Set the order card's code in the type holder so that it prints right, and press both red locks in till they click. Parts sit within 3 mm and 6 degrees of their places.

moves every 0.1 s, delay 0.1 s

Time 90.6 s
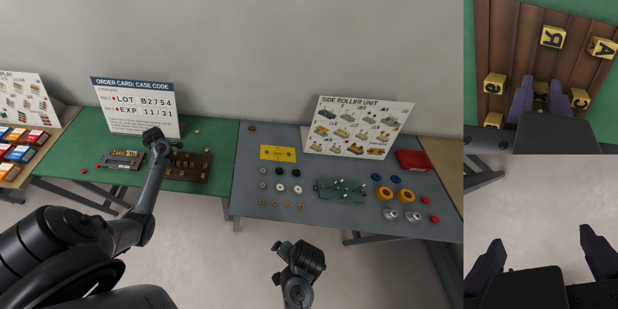C559 R553693252500600500574500433094e540657166 L423699358500600500509500600021e426654272 E542559

L496492500
L490484500
L476477500501500500500
L461476499503500500500
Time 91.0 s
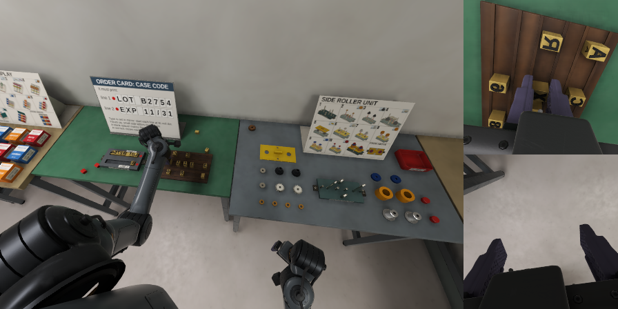C559 R554692252500600500574500433094e540657166 L418693358500600501509499600021e422654272 E542559

L449484499504501500500
L442495498503501499500
L440504498503501499500
L440509499504501500500
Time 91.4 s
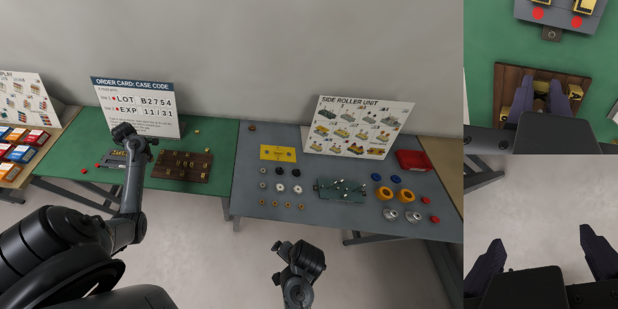C559 R553692252500600500574500433094e540657166 L394690357502600506510493599021e420653273 E542559

L442508499504501501500
L447504499504501501500
L461501500
L476500500
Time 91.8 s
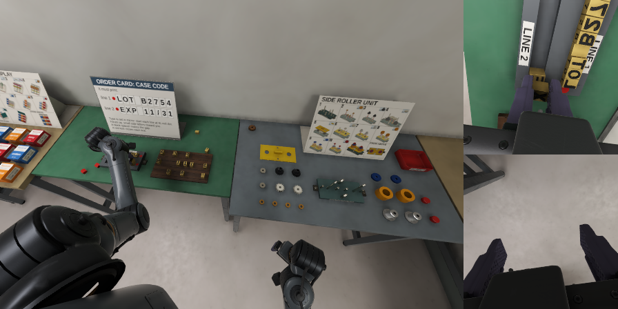C559 R553693252500600500574500433094e540657166 L372692356502599512511488599021e420651279 E542559

L489500500501500501500
hold
hold
hold
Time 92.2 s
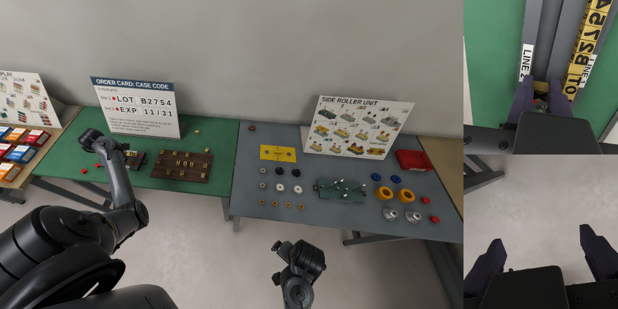C559 R554693252500600500574500433094e540657166 L369692356501599512511488599021e420651279 E542559

L500506500
L501511500
L502511500
L501508500
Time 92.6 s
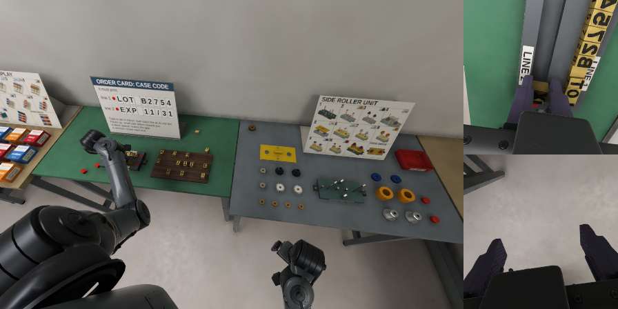C559 R554693252500600500574500433094e540657166 L370695356501599512511488599021e421651280 E542559

L500504499
L500502499499500500500
L500502500496500500500
L500503501493500501500
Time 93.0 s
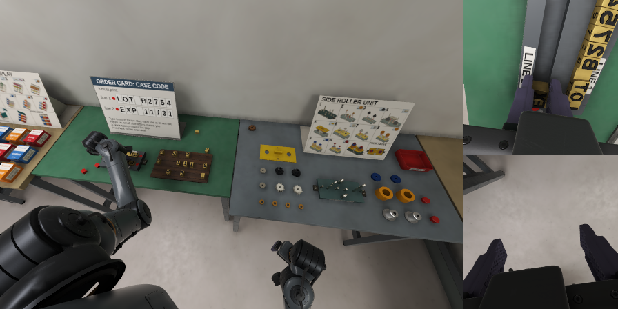C559 R554693252500600500574500433094e540657166 L370697356501600510511490599021e420651280 E542559

L500503501492500501500
L501504501493500500500
L501504501
L501502500499500500500
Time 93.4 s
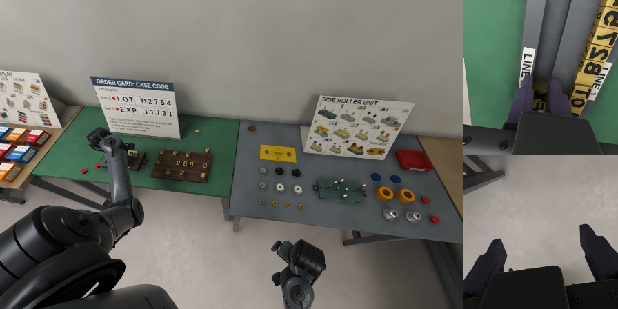C559 R553693252500600500574500433094e540657166 L370699356501600500512500599021e416649282 E542559

L501502500
hold
hold
L501502500500500500516
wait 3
